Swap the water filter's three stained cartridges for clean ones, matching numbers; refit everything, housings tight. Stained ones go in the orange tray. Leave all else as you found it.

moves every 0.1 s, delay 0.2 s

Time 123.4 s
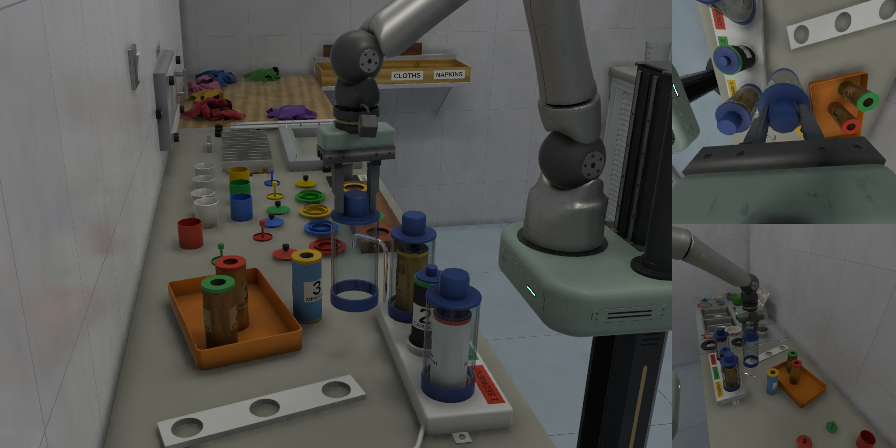C522 R506596521500600500403500474041e579502560

R537465486500462500500
R546480483500455500500
R548494482500453500500
R538500486500461500500
R526501490500473499500
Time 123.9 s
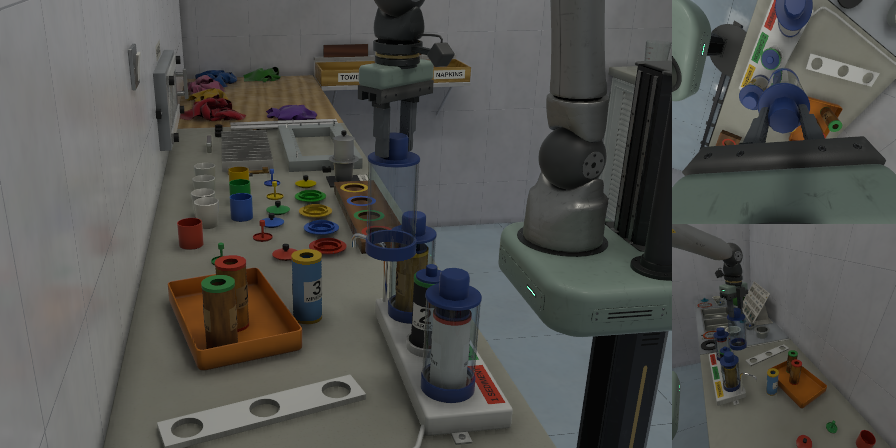C522 R525575514499600500440500420041e598498567

R513501495500486499500
R505500498
hold
hold
R499511500
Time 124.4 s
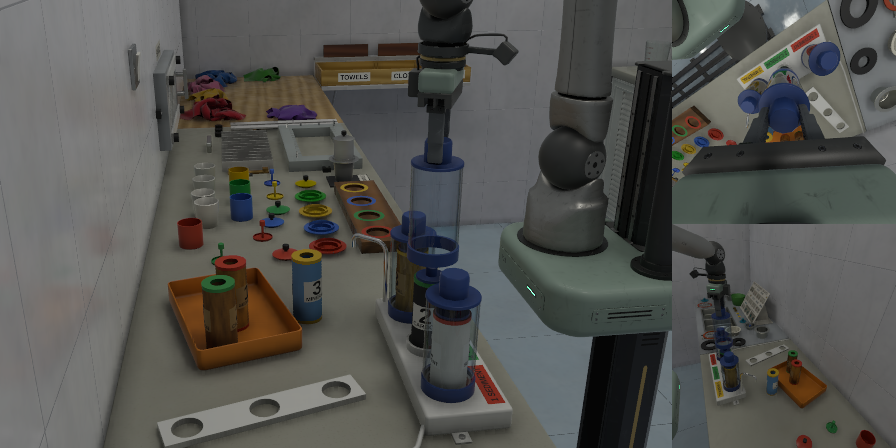C522 R535575511500600500472500404041e602498569

R499524500
R499537500
R500545500
R500549500
R500549500
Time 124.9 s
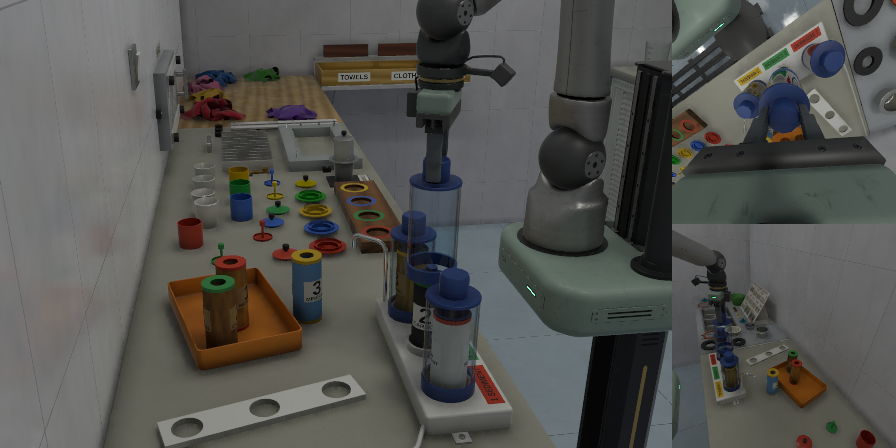C522 R535588511500600500471500404041e598499566

R500543500
R501534500
R501523500
R500515500500503500500
R500507500500518500500
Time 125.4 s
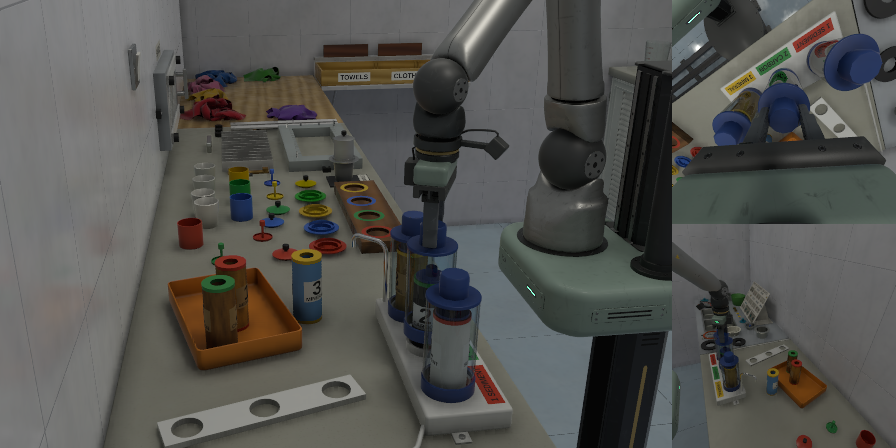C522 R535611511500600500471500404041e588500561

R500503499500536500500
R500503499500549500500
R500503499500556500500
R500503499500559500500
R500503499500560500500
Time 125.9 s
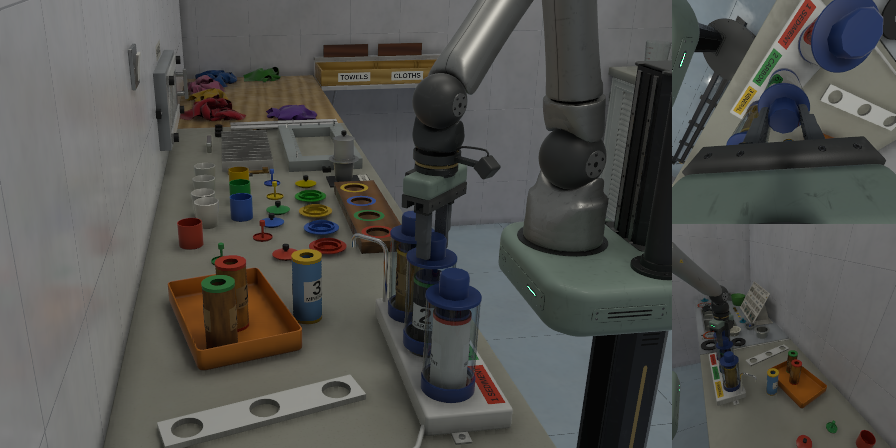C522 R535613511500600500423500436041e588500560

R500503499500559500500
R500503499500559500500
R500503499500559500500
R500503499500560500500
R500503499500560500500
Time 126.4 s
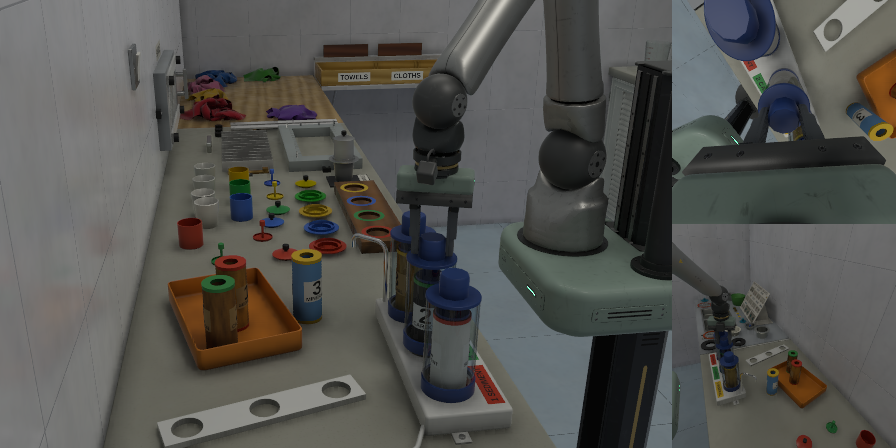C522 R535613511500600500409500541041e588500559

R500503499500559500500
R500503499500559500500
R500503499500560500500
R500503499500560500500
R500503499500559500500
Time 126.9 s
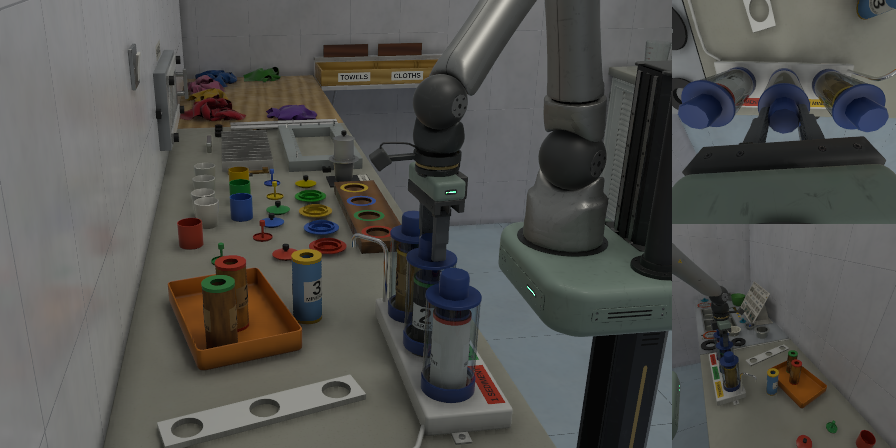C522 R535614511500600500497500600041e589500559

R500503499500559500500
R500502499500558500500
R500502500500554500500
R500501500500546500500
R500501499500527500500e503500496
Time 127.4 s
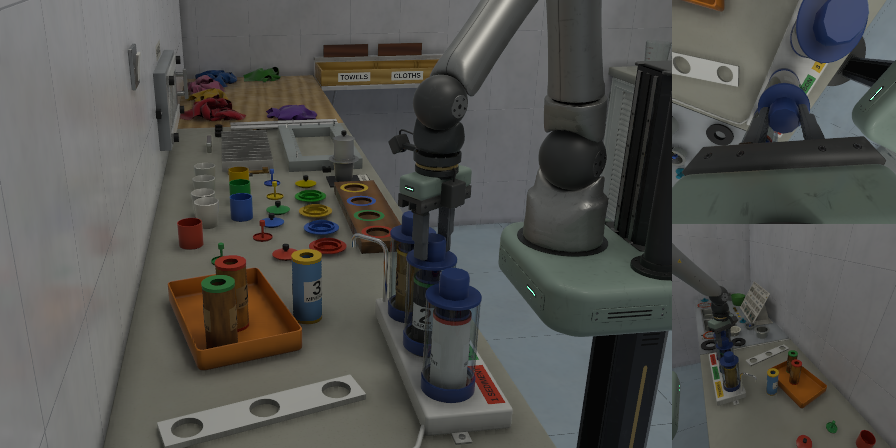C522 R535614511500600500582500557041e589500558

hold
R500501499500502500500
hold
hold
R500500500
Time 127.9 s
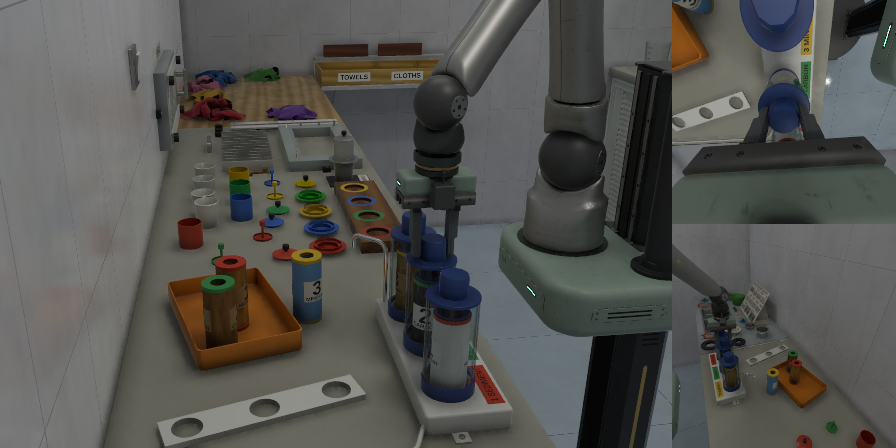C522 R535614511500600500599500516041e590501557

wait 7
R500500500500500500511
hold
hold
hold
hold
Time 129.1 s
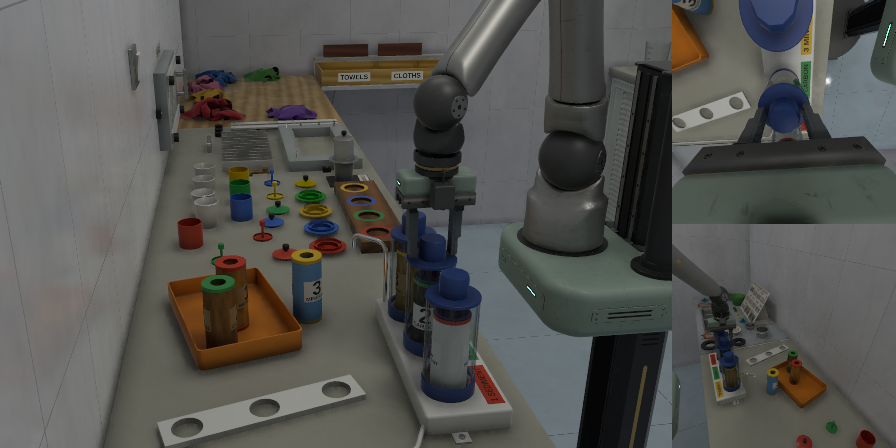C522 R535614511500600500599500516052e590501557

R500500500500488500500
R500501500500469500500
R500501500500455500500
R500501500500446500500
R500500500500442500500
R500500500500442500500
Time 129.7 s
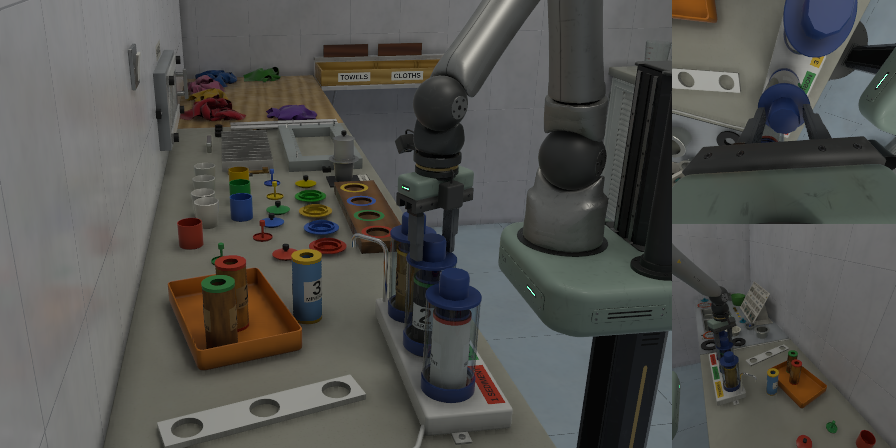C522 R535614511500600500578500563052e590501557

R500500500500442500500
R500500500500441500500
R500500500500441500500
R500500500501441500500
R500500500501441500500
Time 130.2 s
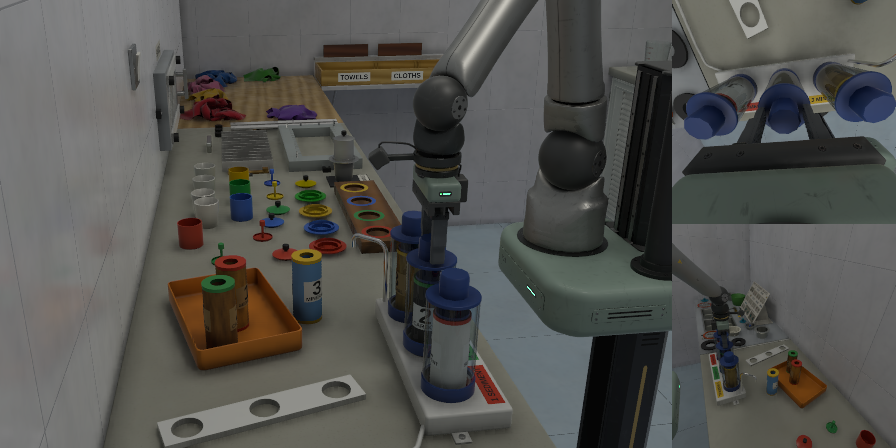C522 R535614511500600500467500595052e589501558

R500500500500442500500
R500500501500442500500
R500500501500441500500
R500500500500441500500
R500500500500441500500
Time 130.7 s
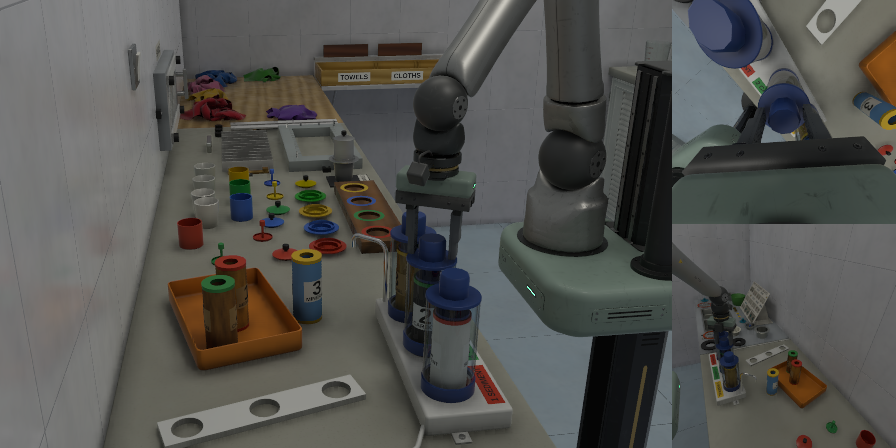C522 R535614511500600500401500512052e588501559

R500500500500441500500
R500500500500442500500
R500500500500446500500
R500500500500450500500
R500500500500465500500
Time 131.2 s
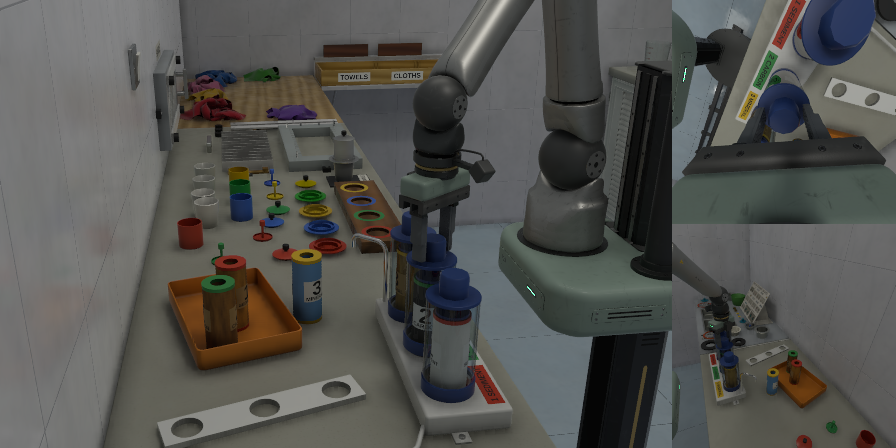C522 R535614511500600500443500418052e587501560

R500500500500485500500
hold
hold
R500500500500500500479
hold
hold
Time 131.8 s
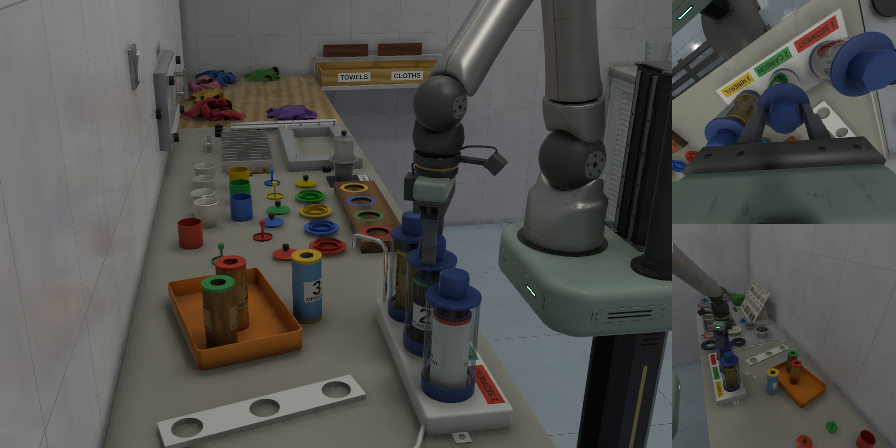C522 R535614511500600500472500404052e587501560

hold
R500500500500505500500
R500500500500521500500
R500500500500539500500
R500500500500551500500
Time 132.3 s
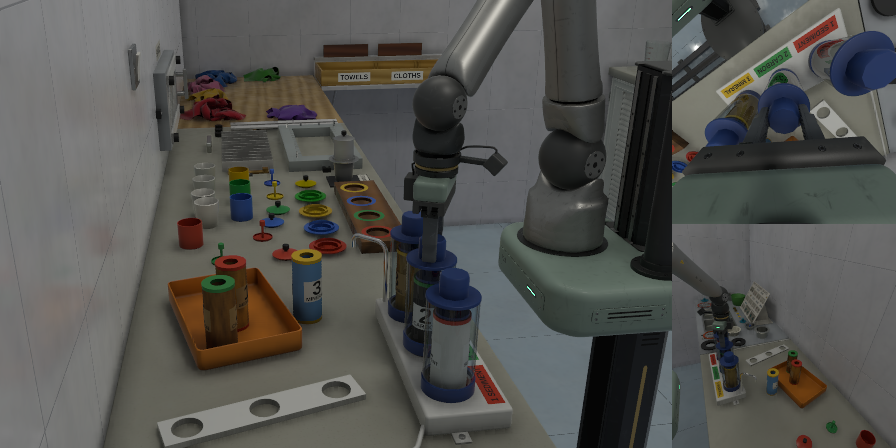C522 R535614511500600500469500405042e587501560

R500500500500556500500
R500500500500558500500
R500500500500559500500
R500500500500558500500
R500500500500558500500
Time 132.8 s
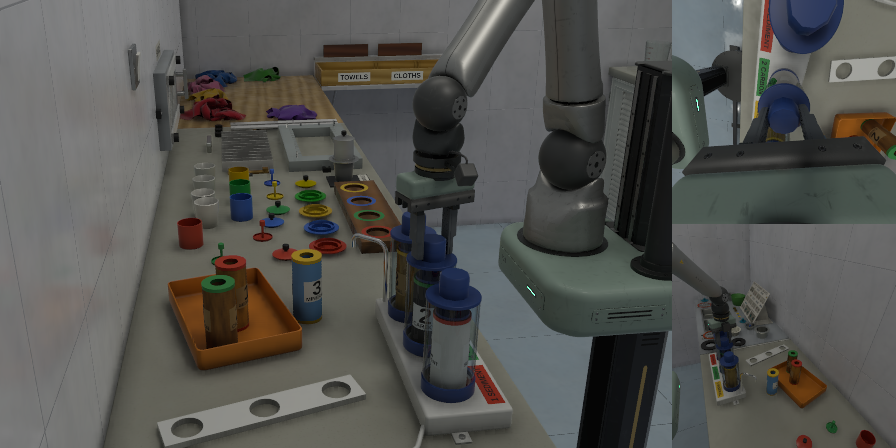C522 R535614511500600500402500479042e588501559

R500501500500559500500
R500501500500559500500
R500501500500559500500
R500501500500559500500
R500501500500558500500
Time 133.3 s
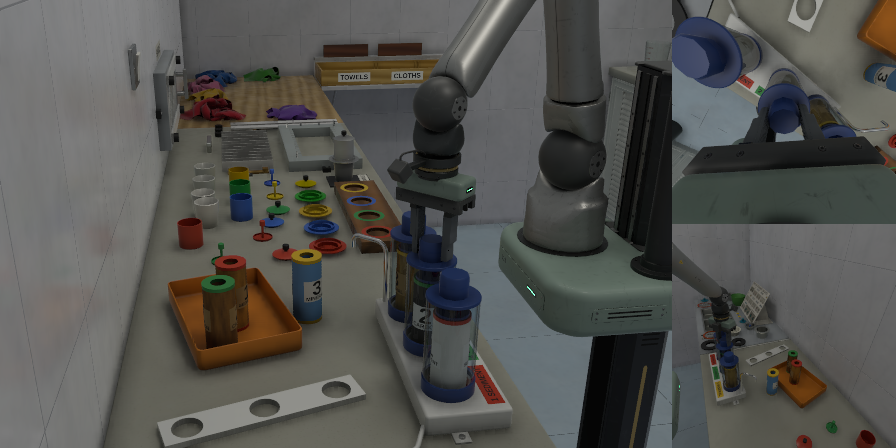C522 R535614511500600500429500571042e588501559

R500501500500559500500
R500501500500559500500
R500501500500559500500
R500501500500558500500
R500501500500557500500e504500496
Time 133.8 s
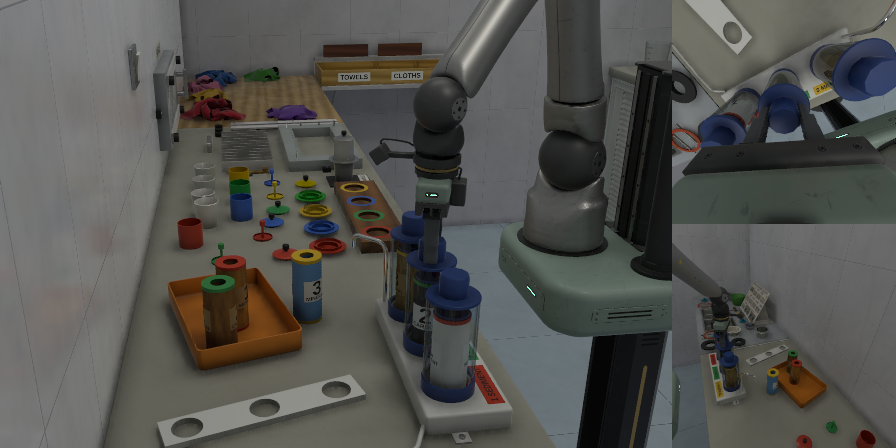C522 R535615511500600500543500590042e589501558

R500501500500553500500
R500500500500543500500
R500500500500524500500
R500500500500508500500
hold
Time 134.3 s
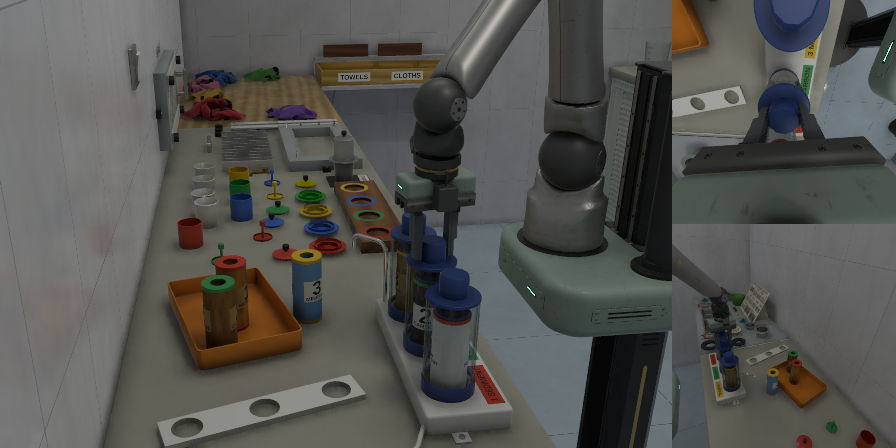C522 R535615511500600500597500524042e590501557

hold
R500500500500500500511
hold
hold
hold
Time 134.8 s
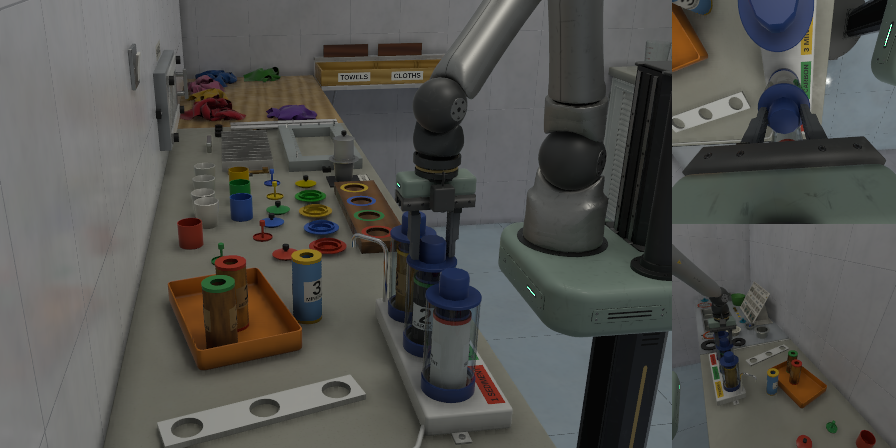C522 R535615511500600500599500516053e590501557

R500500500500496500500
R500500500500479500500
R500500500500461500500
R500500501500450500500
R500500500500444500500
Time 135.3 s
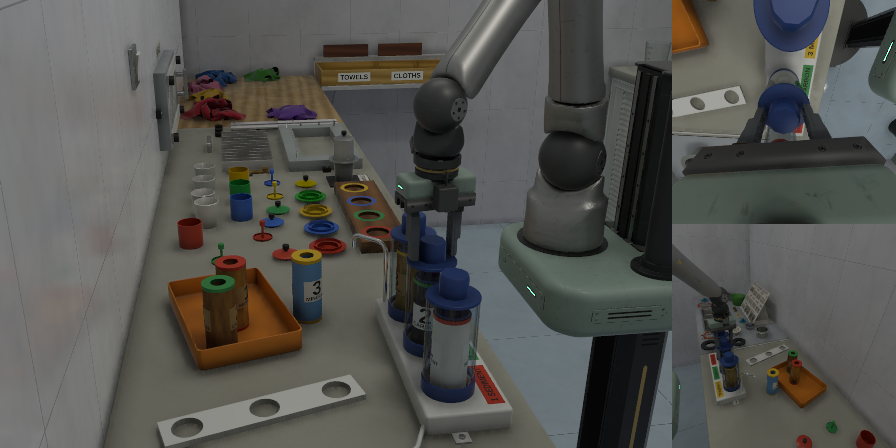C522 R535615511500600500589500546053e590501557

R500500500500442500500
R500500500500441500500
R500500500500441500500
R500500500500441500500
R500500500500441500500
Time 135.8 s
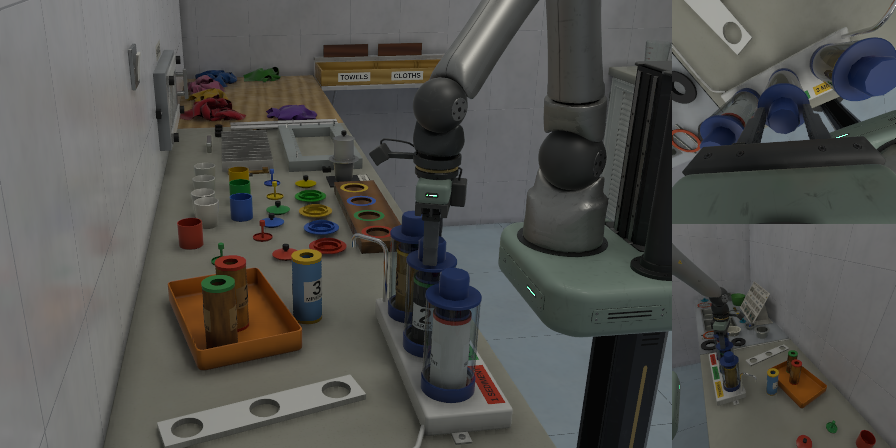C522 R535615511500600500500500600053e589501558

R500500500500441500500
R500500500500442500500
R500500500500442500500
R500500500500441500500
R500500500500441500500
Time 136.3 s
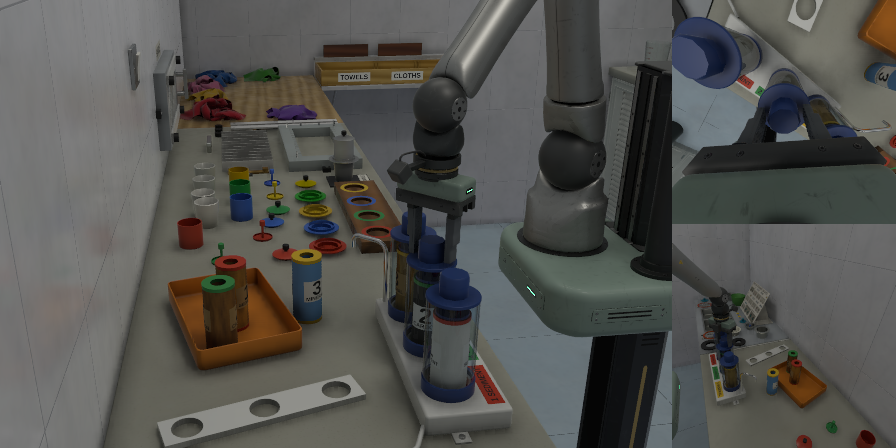C522 R535615511500600500410500545053e588501559

R500500500500441500500
R500500500500441501500
R500500500500442501500
R500500500500443500500
R500500500500447500500
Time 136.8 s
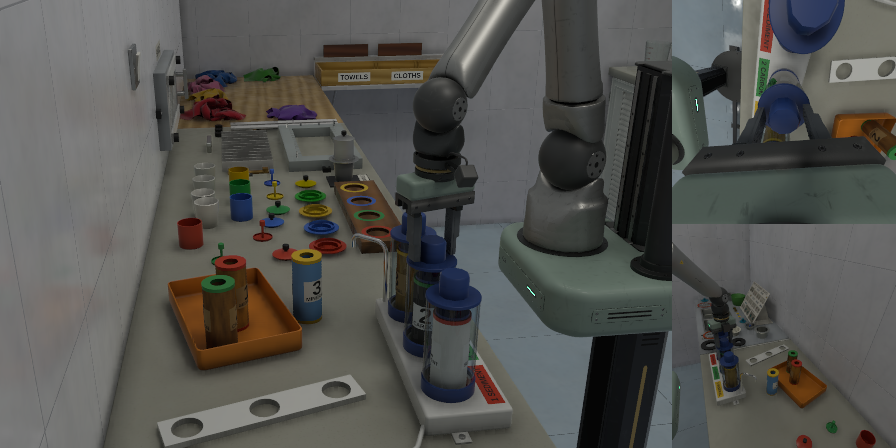C522 R535615511500600500421500439053e587501560

R500500500500457500500
R500500500500476500500
R500500500500492500500
R500500500
hold
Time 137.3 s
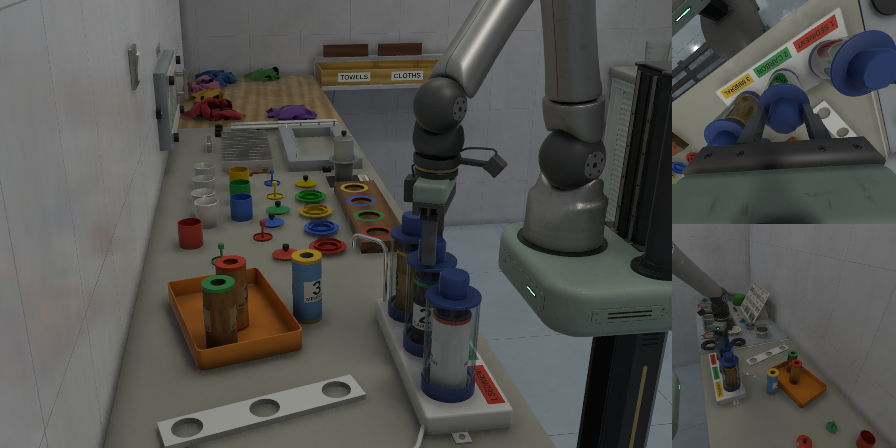C522 R535615511500600500472500404053e587501560

R500500500500500500479
hold
R500500500
hold
R500500500500504500500
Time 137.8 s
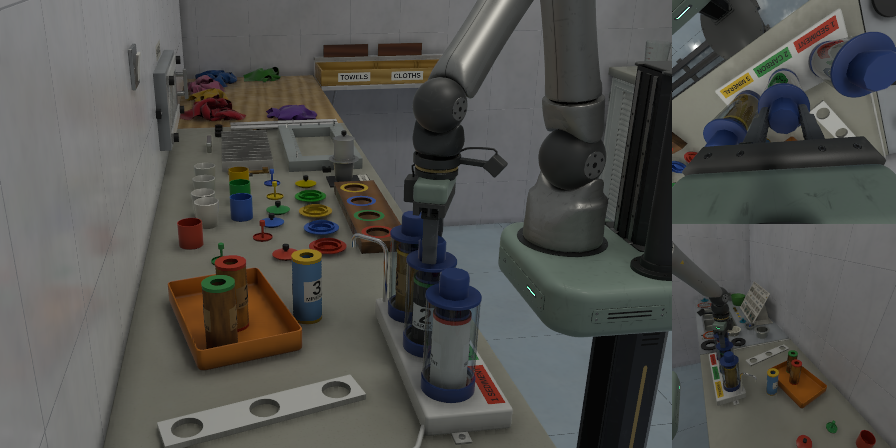C522 R535615511500600500472500404041e587501560

R500500500500519500500
R500500500500535500500
R500501500500546500500
R500501500500552500500
R500501500500554500500
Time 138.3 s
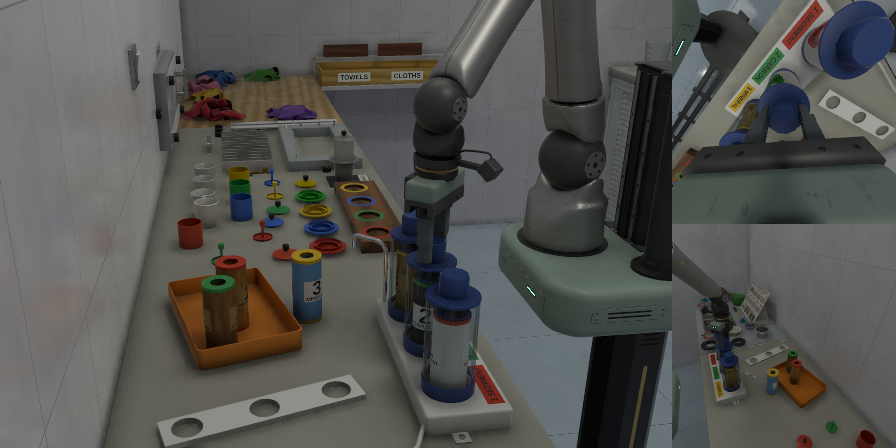C522 R535615511500600500439500421041e587501560

R500501500500554500500
R500501500500554500500
R500501500500554500500
R500501500500554500500
R500501500500554500500
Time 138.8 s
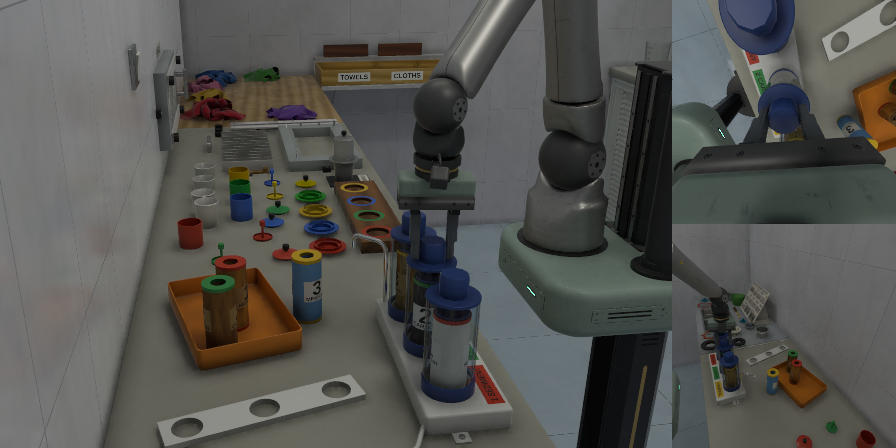C522 R535615511500600500402500521041e588501559

R500501500500554500500
R500501500500555500500
R500501500500555500500
R500501500500554500500
R500501500500554500500
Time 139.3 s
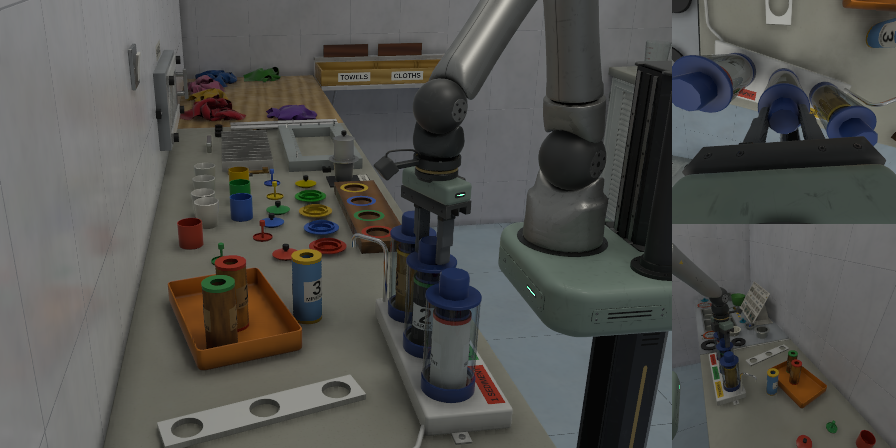C522 R535615511500600500468500595041e588501558

R500501500500554500500
R500501500500554500500e504500496
R500501500500554500500
R500501500500554500500
R500501500500553500500
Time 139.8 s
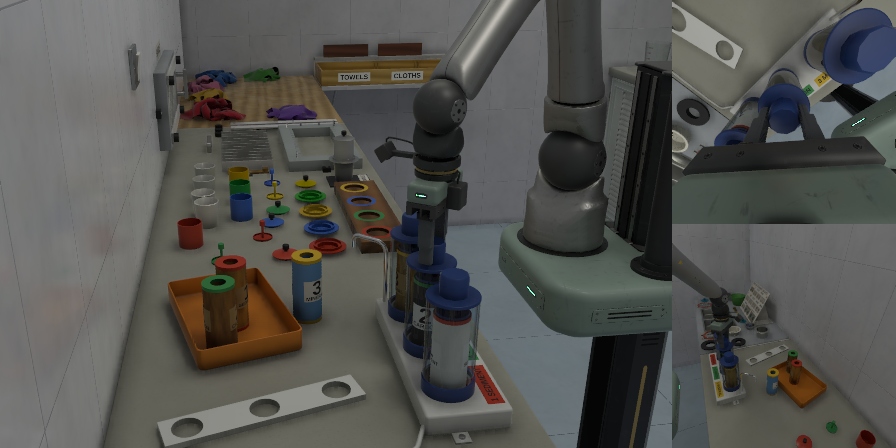C522 R535615511500600500564500577041e589501557

R500501500500548500500
R500501500500541500500
R500501500500528500500
R500501501500516500500
hold
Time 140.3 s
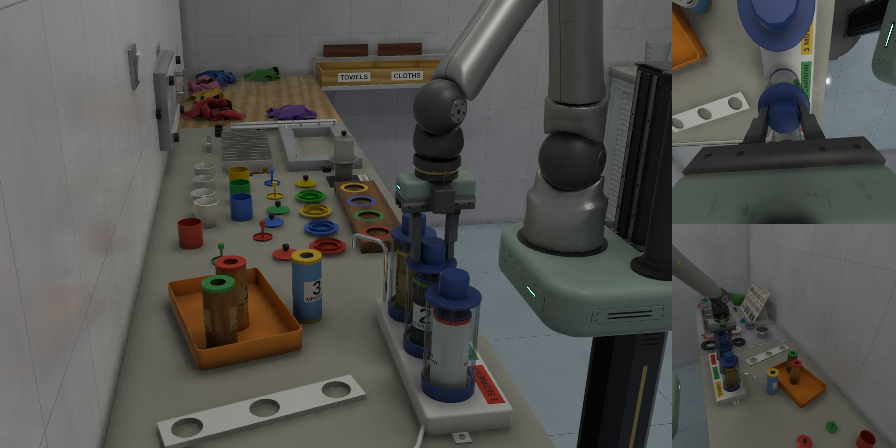C522 R535615511500600500600500509042e590501556

hold
R500501500500501500518
hold
hold
hold
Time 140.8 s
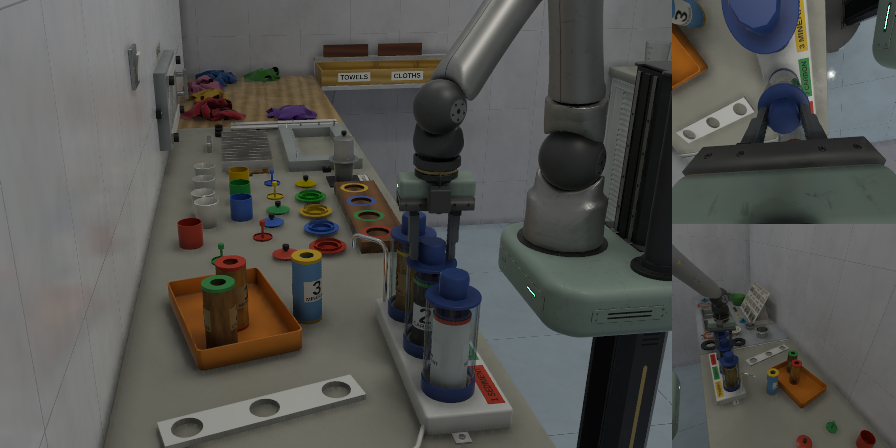C522 R535616511500600500600500503059e590501556

hold
R500493500
R500482500
R500471503500501500500
R499465508
R496469524501504500500
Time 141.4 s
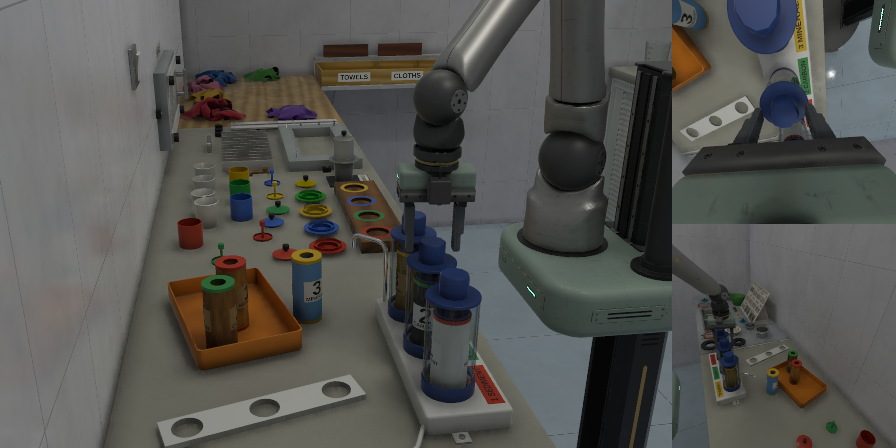C522 R535608511500600500600500502060e593500560

R494479543501507500500
R493494554500509500500
R493508555500509500500
R494521541500507500500
R497532521
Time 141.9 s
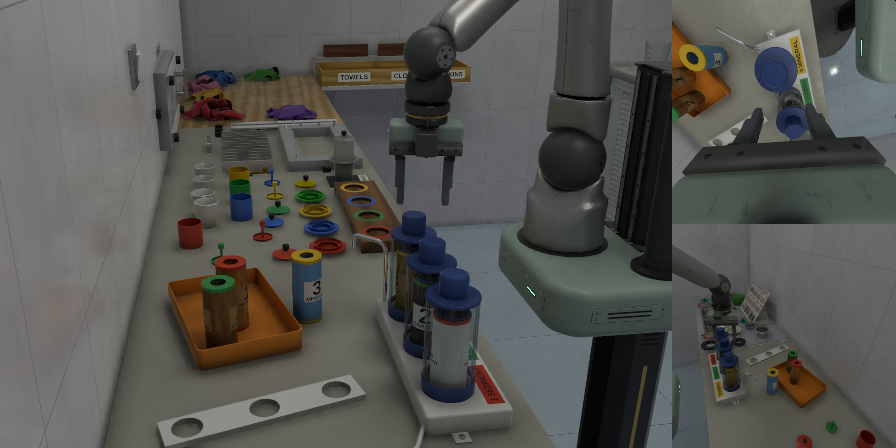C522 R531601534500600500599500489060e601498573

R499533507
R500527501
R500516500
R500506500
R500501500
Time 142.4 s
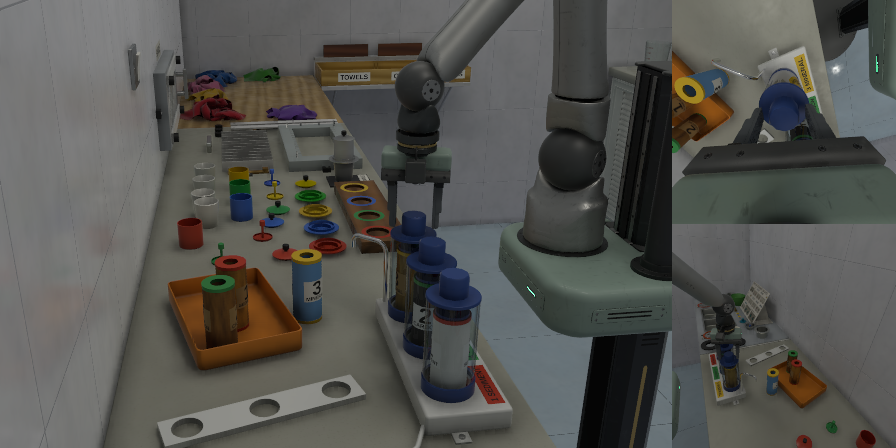C522 R531615539500600500599500487060e595499568

hold
R500500500500500500472
hold
hold
hold
hold
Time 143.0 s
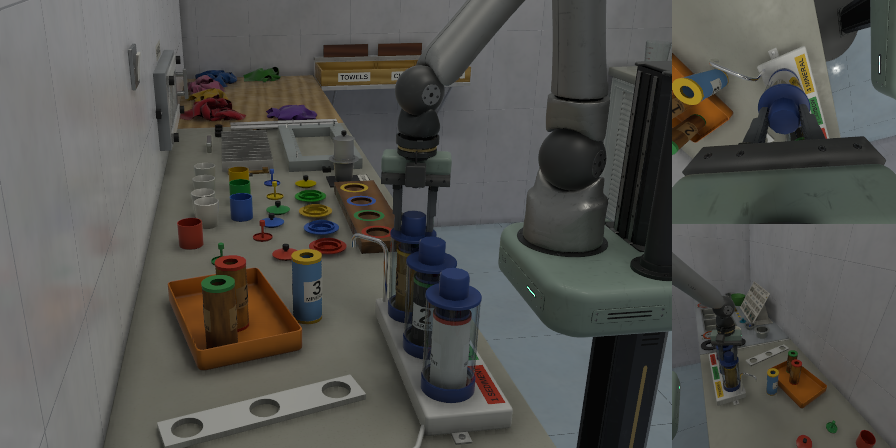C522 R531615539500600500599500487042e595499567

R500500500500488500500
R500500500500470500500
R500500500500454500500
R500499500500445500500
R500499500500442500500
R500499500500441500500
